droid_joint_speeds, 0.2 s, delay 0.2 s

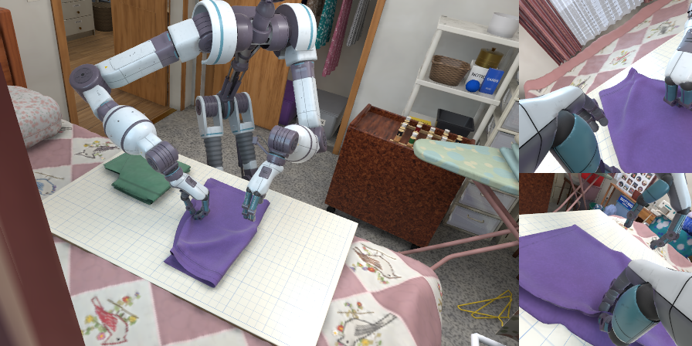R joints -2 64 4 117 76 -48 -32, 478 -402 39, 0 0 -100, 69 72 0, 0, tips 23 52 149, 29 72 153, 6 72 152. L joints 59 1 -49 99 26 -83 5, 628 -245 140, -1 1 -100, -60 80 1, 75, tips 21 -10 153, 30 -106 154, 5 -106 154. Torso joints 466. Base. Camera 1452 -826 978, -67 47 -57, 48 86 14

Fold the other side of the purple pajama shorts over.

[-0.01, 0.00, 0.00, 0.00, 0.00, 0.00, 0.00, 1.00, 0.004, 0.010, 0.001, -0.001, -0.006, 0.000, 0.005, -0.006, 0.001, 0.00, 0.00, 0.00, 0.00, 0.00, 0.00, 0.00, 0.37, 0.000, 0.000, 0.000, 0.000, 0.000, 0.000, 0.000, 0.000, 0.000, 0.000, 0.000, 0.000, 0.00]
